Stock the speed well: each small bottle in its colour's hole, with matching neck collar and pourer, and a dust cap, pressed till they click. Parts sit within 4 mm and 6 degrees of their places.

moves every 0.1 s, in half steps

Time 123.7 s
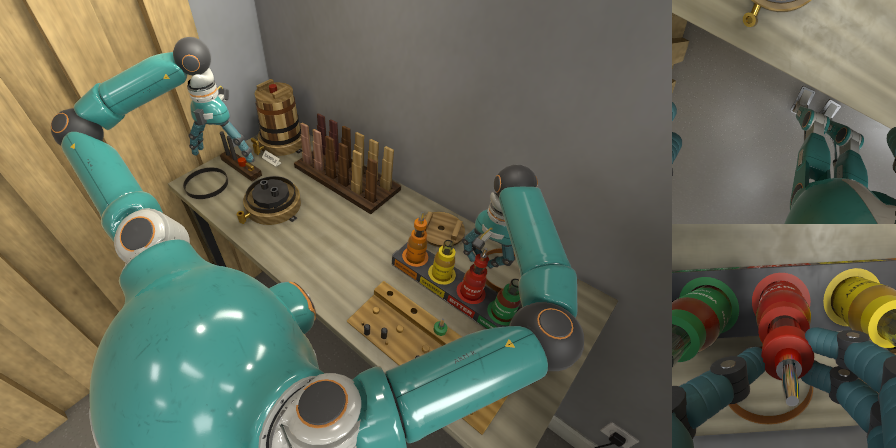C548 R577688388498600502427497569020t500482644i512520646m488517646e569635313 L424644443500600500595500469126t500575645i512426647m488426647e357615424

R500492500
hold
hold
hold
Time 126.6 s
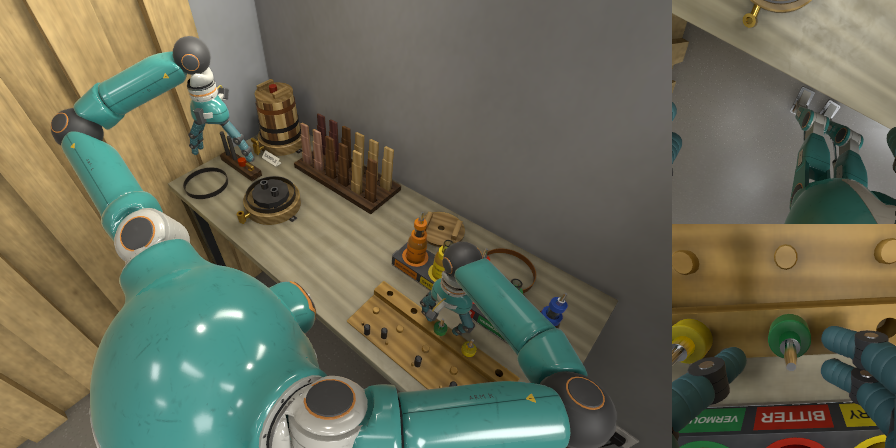C548 R554714363500600500427500569047t500467645i512531646m488531647e574645291 L424644443501600500595500469126t500575645i512426647m488426647e357614424

hold
hold
R500508500t500503500i500496500m500496500
R501518502t500504500i500495500m500495500
R501526502
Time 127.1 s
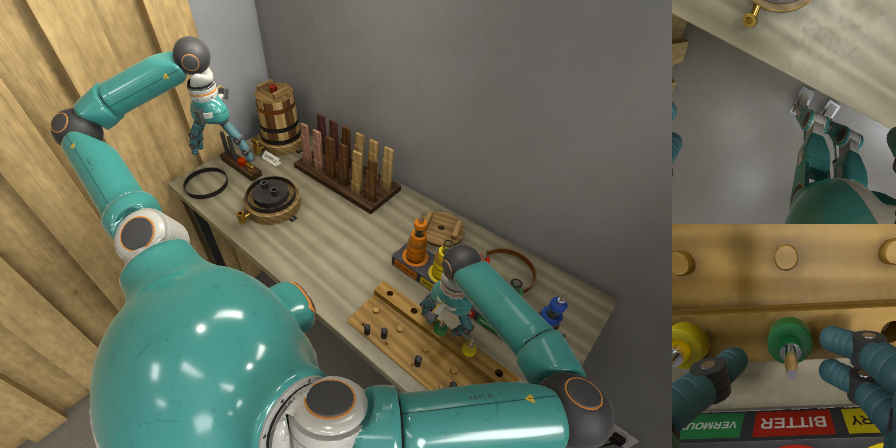C548 R554717363500600500427500569042t500469645i512529646m488529647e573646291 L424644443501600500595500469126t500575645i512426647m488426647e357614424

R500526500t500504500i500495500m500495500
R500520500t500504500i500496500m500495500
R500510500t500504500i500496500m500495500
R500504500t500504500i500496500m500495500
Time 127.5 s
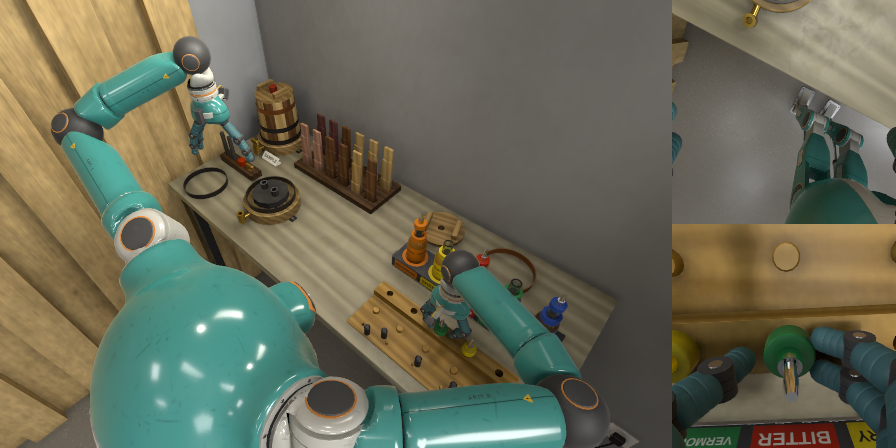C548 R554721363500600500427500569033t500474645i512524646m488523646e573649292 L424644443500600500595500469126t500575645i512426647m488426647e357614424

Rt500504500i500496500m500495500
Rt500504500i500501500m500495500
Rt500504501i500501500m500501500
Rt500504501m500501500
